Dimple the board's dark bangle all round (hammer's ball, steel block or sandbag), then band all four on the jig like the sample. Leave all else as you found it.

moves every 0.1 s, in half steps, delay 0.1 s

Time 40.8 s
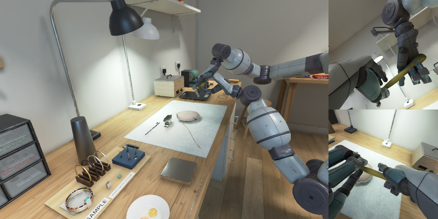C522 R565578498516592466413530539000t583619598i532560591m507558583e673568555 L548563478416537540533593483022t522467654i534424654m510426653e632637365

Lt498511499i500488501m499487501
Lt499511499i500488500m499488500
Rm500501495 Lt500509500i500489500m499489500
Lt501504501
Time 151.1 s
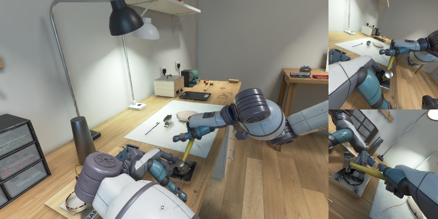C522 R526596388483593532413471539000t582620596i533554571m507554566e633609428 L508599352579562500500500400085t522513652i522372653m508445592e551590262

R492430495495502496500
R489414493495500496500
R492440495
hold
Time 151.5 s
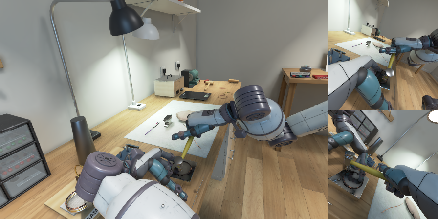C522 R525590387484594530413472540000t582619597i533554571m507554566e628607424 L509599352579562500500500400085t522513652i522371653m508445592e551590262

hold
R500498500
hold
hold
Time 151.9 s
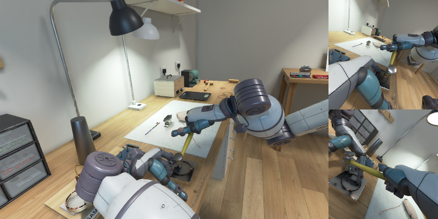C522 R525586387485594530412473540000t583619597i533554571m507554566e627606424 L509599352579562500500500400085t522513652i522370653m508445592e551590262

hold
hold
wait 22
R505500508497492502500 L508496497500486500500
R509500518495484503500 L517494494500472500500
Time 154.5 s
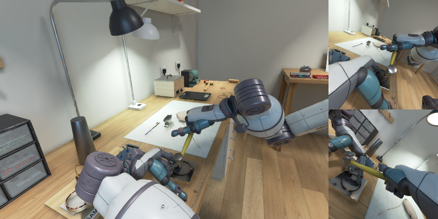C522 R525586386485594530412473540000t583619597i533554571m507554566e627606424 L509599352579562500500500400085t522513652i522370653m508445592e551590262

R511500521497484502500 L524496490500464500500
R511498517498488501500 L525496491500464500500
R508500516497490499500 L523500495500462500500
R505500518497490499500 L523502495502462499500e546528426
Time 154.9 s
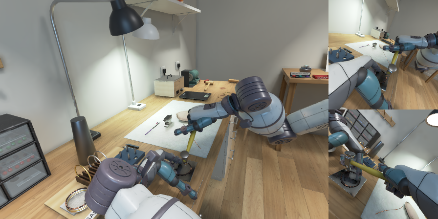C522 R527586389482594528409473532000t583619597i533554571m507554566e632607429 L512598352577562514518500402085t522513652i522370653m508445592e558597250

R504500521498490501500 L524500497502462499500
R502498522498492501500 L526500496502462499500
R500500523498492501500 L525500498500462500500
R497498521498492501500 L523502500500464500500
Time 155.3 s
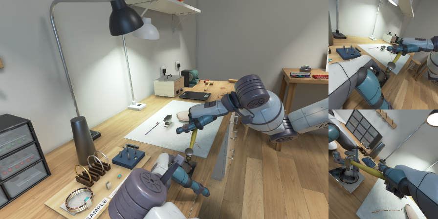C522 R528586394480594526407473525000t583619597i533554571m507554566e637607433 L517598352570562536546500411085t522513652i522370653m508445592e567602235

R497500521498494501500 L524500501502464499500
R497498521498496501500 L525502503502462499500
R497500521 L525502503502462499500
R492498521500498500500 L525500506500464500500
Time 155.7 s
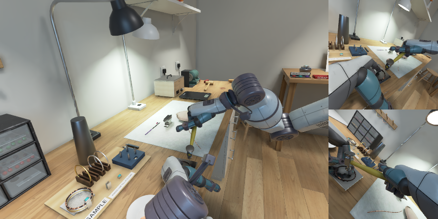C522 R527586398478594525406473521000t583619597i533554571m507554566e639607436 L521598353558562552567500426085t522513652i522370653m508445592e576606224

R489500524499498498500 L525500506500464500500
R484498524 L523500507500464500500
R481500522498498501500 L524502508500464500500
R476498518e496488512 L524502511500466500500
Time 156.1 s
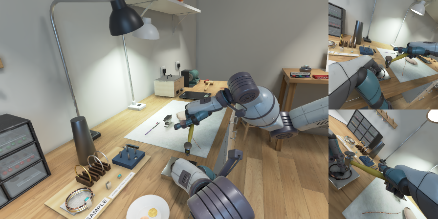C522 R525586402479595524406474520000t583619597i533554571m507554566e640606438 L525598355543562565584500445085t522513652i522370653m508445592e584608217

R469500515498496501500e490486506 L525500513500468500500
R463498509 L523500514500468500500
R460498499498496501500 L524500516500468500500
R460498490 L522502517500468500500
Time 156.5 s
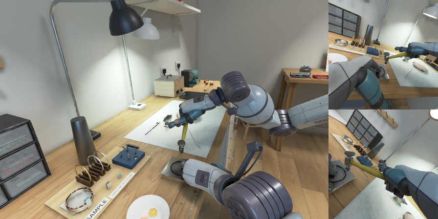C522 R519586405478595524405474518000t583619597i533554571m507554566e638603439 L529598357527562574594500466085t522513652i522370653m508445592e591614217

R464500480500496500500 L520502521500470500500
R470500474 L517502523500470500500
R476498470499496503500 L513504525500468500500
R485498469 L512506523498470501500
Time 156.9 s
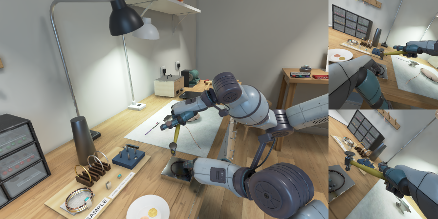C522 R511586402478595524405474516000t583619597i533554571m507554566e633602435 L533598361510562578599500487085t522513652i522370653m508445592e599624226

R493498478498498501500 L508506516498480501500
hold
L501504502
hold
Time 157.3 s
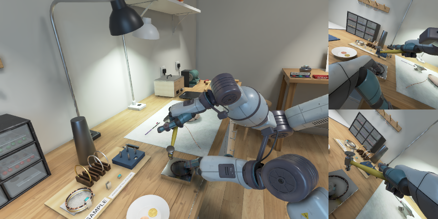C522 R509586398477595523405473515000t583619597i533554571m507554566e630602433 L534599364499562579600500502085t522513652i522370653m508445592e604631236

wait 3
R500500500 Li499501500
hold
hold
R501500502
Li499502500
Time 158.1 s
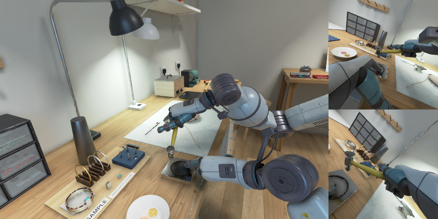C522 R509586398477595523405473515000t583619597i533554571m507554566e630602433 L534599364498562578600501502085t522513652i522370652m508445592e604631236

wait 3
Li499505501
Li499507502
Li499509502
Li499510503
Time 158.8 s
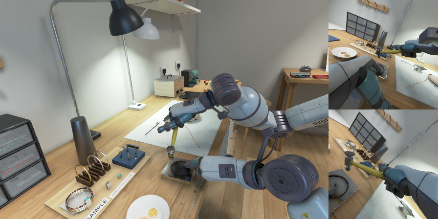C522 R509586398477595523405473515000t583619597i533554571m507554566e631602433 L534599364498562578600501502084t522513652i522372653m508445592e604631236

Li499510503
R503482498492498505500 L500502500i499510502
R513412494458496527500e518516503 L500498500i499510502
R523356495432494543500e528528496 L500496500
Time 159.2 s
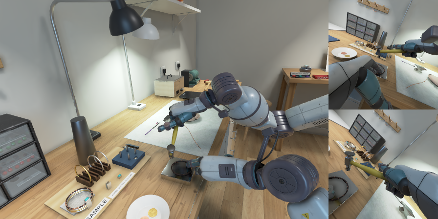C522 R510584397474595519405471515000t583619597i533554571m507554566e631602433 L533599364498562579600501502081t522513652i523380655m508445592e604631236

R522382501444496535500 L502498499i498506501
R506482501485498514500 L499502498
R477648505547500492500 L496506498i499496499
R464748511583500481500e553534509 Li499493498
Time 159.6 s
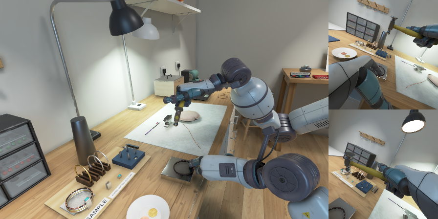C522 R511569396457590495411459521000t583619598i533554571m507554566e635607432 L534598364498562579600501501077t522514651i522386656m508445592e604630236

R476706508566498485500 L498506501i499490498
R489568502526498493500
R491456489498498485500
R483414480490498473500
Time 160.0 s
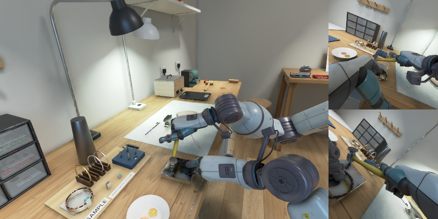C522 R508598398465590525408462507000t581622595i533554572m507554567e642611433 L534599364498562578600501501082t522514651i522376654m508445592e604630235

R486420481492496479500 Li499501500
R495466489498498489500
hold
R501498502 Li499501500
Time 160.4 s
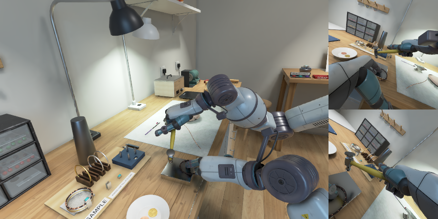C522 R506587395476595521404474507000t583619598i533554571m507554566e629603431 L533599364498562578600501501082t522513652i522376654m508445592e604630235

Li499502500
Li499503500
hold
Li499504501
Li499505501
R504498502498504501500 L497500499i499506501
R511498507497512499500 L490496499i499506501
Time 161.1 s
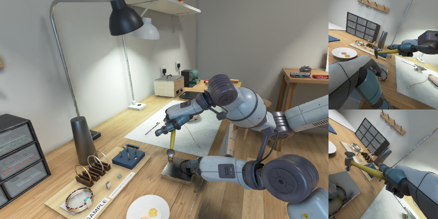C522 R506587395475595521404474507000t583619598i533554571m507554566e629603431 L533599364498562578600501502082t522513652i522377654m508445592e604630235

R515498509496514500500 L483496499i499506501
R509498506 L475498497i500506502
R502498503500504500500 L471500495
L468502494
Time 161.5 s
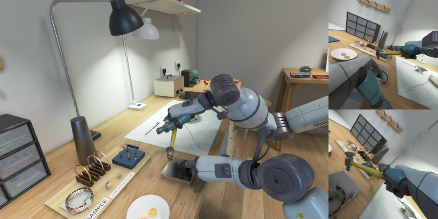C522 R508587397476595521405473514000t583619598i533554571m507554566e630604431 L530598363499562578600500501078t522513652i522385656m508445592e602630236

R499500498 L468504494i500499499
L469504496i499496499
L479504497i499494498
L499504498i499495499
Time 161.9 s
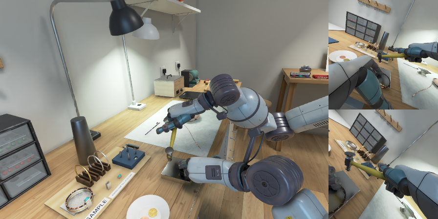C522 R508586397477595522405473515000t583619598i533554571m507554566e629604430 L524598362499562578600501501077t522514651i523386656m508445592e599628235

L517502501i499496499
L528500504e511504498
L532500506e511504498
L534500505
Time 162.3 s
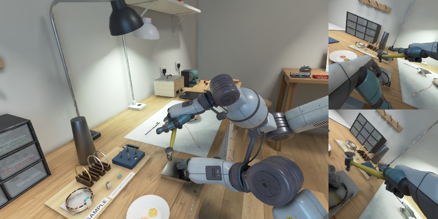C522 R508587397477595522405473514000t583619598i533554571m507554566e629604430 L526599362499562578600500501081t522514651i522380655m508445592e600628235

L531500504i499501500
R500498500498500501500 L528502504
L521504503i499502500
hold
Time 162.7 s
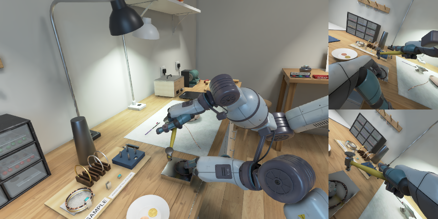C522 R508587397477595522405473515000t583619598i533554571m507554566e630604430 L532598363498562578600501502080t522514652i522380655m508445592e603630235

L503504501i499503501
R500500500 Li499504501
hold
hold
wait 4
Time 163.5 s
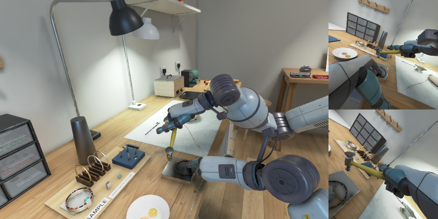C522 R508586397477595522405473515000t583619598i533554571m507554566e630604430 L533599363498562579600501502080t522514652i522381655m508445592e604630235

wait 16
Li500501500
hold
hold
Li499501500
hold
hold
Li499502500
Li498502500
hold
Li498503501
hold
hold
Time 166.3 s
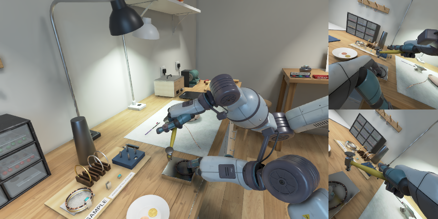C522 R508586397477595522405473515000t583619598i533554571m507554566e630604430 L533599363498562579600501501080t522514652i522382656m508445592e604630235

hold
Li499501500
hold
Li498499499
hold
Li498498499
hold
hold
hold
hold
hold
hold
hold
Li499500500
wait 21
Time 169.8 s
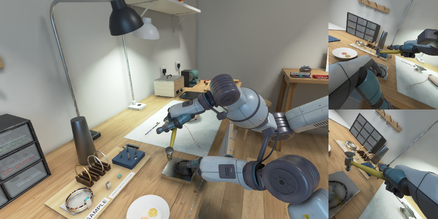C522 R508586397477595522405473515000t583619598i533554571m507554566e630604430 L533599363498562579600501501080t522514652i522380655m508445592e604630235

hold
hold
hold
hold
hold
hold
hold
hold
hold
hold
Li498501500
hold
hold
hold
hold
Li499501500
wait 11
L500500500
L501496502
L504494502
L507496503i500499500
L509498504501500497500i501492498
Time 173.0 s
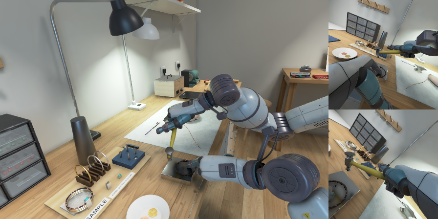C522 R508587397477595522405473515000t583619598i533554571m507554566e630604430 L534598363499562578600500502080t522514652i521381655m508445592e604630236

L509502504i501491498
L509504504i500492498
L508506502
L506506501
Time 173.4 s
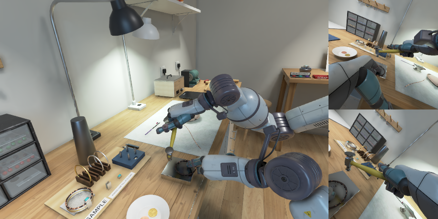C522 R508586397477595522405473515000t583619598i533554571m507554566e630604430 L535598364499562579600499502084t522514652i522372653m508445592e604631236

L503506501
L501508502
L501510502
L500498500
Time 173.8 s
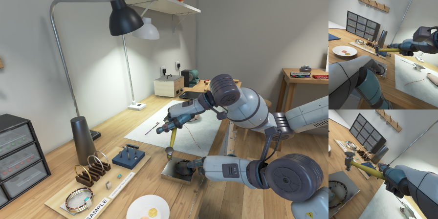C522 R508586397477595522405473515000t583619598i533554571m507554566e630604430 L536599364499562579600500502085t522513652i522370653m508445592e606631236

hold
Li499502500
Li500501500
L500500500
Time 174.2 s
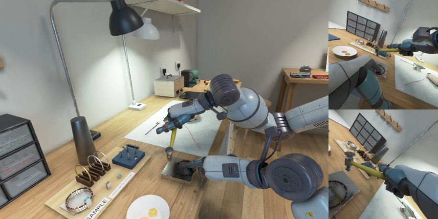C522 R508587397477595522405473515000t583619598i533554571m507554566e630604430 L536599364499562579600500502085t522513652i522370653m508445592e605631236

hold
hold
hold
R533418500460498518500 L501498502
R563350503427496534500 L503494501
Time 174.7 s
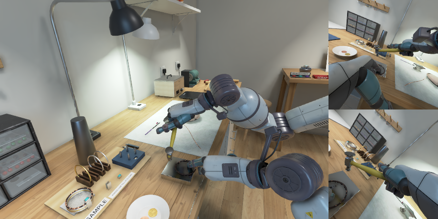C522 R508586397477595522405473515000t583619598i533554571m507554566e630604430 L536599364499562579600499502085t522513652i522371653m508445592e605631236

R561362507439498531500 L506496501498500501500
R525466503480498510500 L506502501
R481632503541500491500e542520514
R461748510583500481500e564532519 L497506499
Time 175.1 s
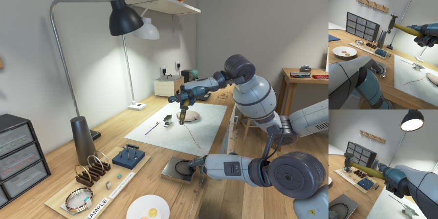C522 R516568396461592493409464522000t583619598i533554571m507554566e635608430 L537599364499562578600500502085t522513652i522371653m508445592e605631237

R476714510570498484500e551530510 L498502501
R492584503e515510502
R493462488499496491500e461474498 L500500500i499500500
R482418478492494484500e422448492
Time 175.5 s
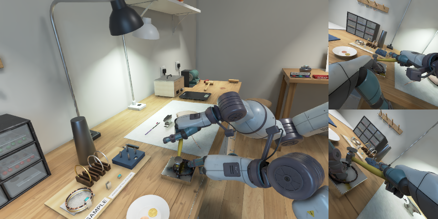C522 R512598398469592524407466509000t581621595i533554571m507554567e643613432 L537599364499562578600500502085t522513652i522371652m508445592e605631237

R483418480493494485500
R494460490
R502494499499500498500
R501498502
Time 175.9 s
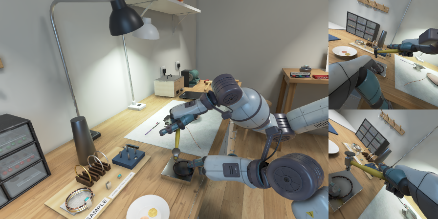C522 R510587395476595520404474507000t583619597i533554571m507554566e632605431 L537599364499562578600500502085t522513652i522370652m508445592e605631237

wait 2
Li500501500
hold
L501502502
hold
Li500502500
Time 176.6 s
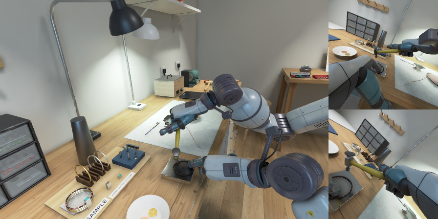C522 R510587395475595520404473508000t583619597i533554571m507554566e632605431 L537599365499562578600500502085t522513652i522370652m508445592e605632237

Li500504501
Li499506501
Li499507502
Li499509502
Li499510503
L500502500i499510502
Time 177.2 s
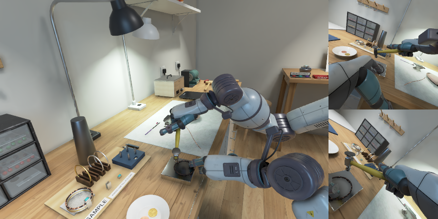C522 R510587395475595520404473508000t583619597i533554571m507554566e632605431 L537599365498562578600500502083t522513652i523374653m508445592e606632237

Li499509502
hold
Li498507501
hold
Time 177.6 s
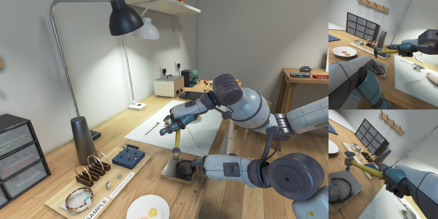C522 R510587395475595520404473508000t583619597i533554571m507554566e632605431 L537599365498562578600501502080t522514652i523382655m508445592e606632237

Li498505501
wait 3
Li498503500
Li498502500
Li498501500
hold
Li497501499
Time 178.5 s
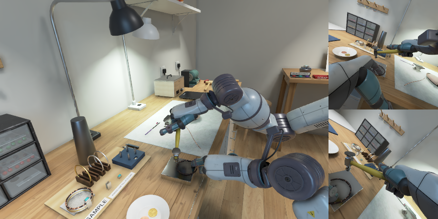C522 R510587395475595520404473508000t583619597i533554571m507554566e632605431 L537599365498562578600501502079t522514651i522383656m508445592e606632237

Li497500499
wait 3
Li498502500
Li498503501
hold
